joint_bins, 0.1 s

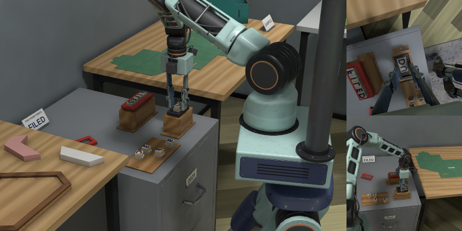R joints 23 65 -49 89 56 53 16, 343 -454 815, -1 -1 -100, -96 29 1, 35. Torso joints 379. Base. Camera 40 1317 1694, 16 -87 -46, -98 -18 0

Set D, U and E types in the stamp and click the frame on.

127 126 127 129 127 129 128 65 128 128 128 128
